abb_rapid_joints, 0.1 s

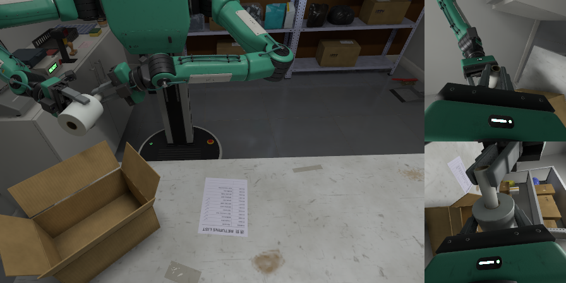R joints 97 55 -115 112 42 11 129, 617 -103 307, 42 88 -20, 4 20 98, 75. L joints 68 32 -75 109 101 -32 57, 536 -93 310, 4 -94 -33, 5 33 -94, 22. Torso joints 643. Camera 1160 248 698, -73 -2 -69, 1 100 -3
T_ROB_R: MoveAbsJ [97.4,54.6,-115.2,111.6,42.2,10.7,129.5], vmax, fine, tool0;
T_ROB_R: g_MoveTo 74.5;
T_ROB_L: MoveAbsJ [68.5,32.5,-74.7,108.8,101.2,-31.7,57.4], vmax, fine, tool0;
T_ROB_L: g_MoveTo 21.7;
Set_torso [643.1];

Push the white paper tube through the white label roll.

T_ROB_R: MoveAbsJ [96.7,55.2,-114.4,112.6,42.3,9.9,128.8], vmax, fine, tool0;
T_ROB_R: g_MoveTo 64.5;
T_ROB_L: MoveAbsJ [68.3,32.0,-74.2,107.7,102.0,-32.3,56.5], vmax, fine, tool0;
T_ROB_L: g_MoveTo 17.8;
